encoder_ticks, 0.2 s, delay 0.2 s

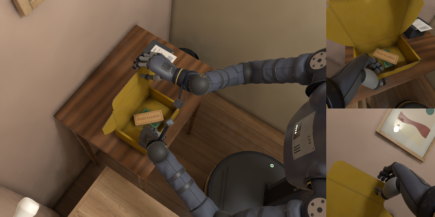R joints 37 18 -36 109 -28 -72 57, 666 -156 291, 74 -12 -66, 62 -25 74, 28, tips 15 25 124, 21 68 125, 4 67 125, -13 68 122, -27 70 109. L joints 41 12 -39 81 50 -73 28, 564 -19 74, -36 -39 -85, -91 37 21, 23, tips 15 -28 124, 21 -66 125, 4 -66 125, -12 -66 122, -28 -68 109. Torso joints 719. Base. Camera 493 411 1264, 6 -41 -91, -98 -21 3
2467,2247,1642,3289,1724,1231,2696,28,15,25,124,21,68,125,4,67,125,-13,68,122,-27,70,109,2511,2187,1600,2971,2621,1212,2365,23,15,-28,124,21,-66,125,4,-66,125,-12,-66,122,-28,-68,109,719,0,0,2048

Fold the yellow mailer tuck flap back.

2467,2247,1640,3275,1721,1243,2706,17,15,29,124,21,60,125,4,60,125,-13,60,122,-27,63,109,2505,2187,1594,2971,2618,1221,2367,12,15,-34,124,21,-59,125,4,-58,125,-12,-58,122,-28,-60,109,719,0,0,2048
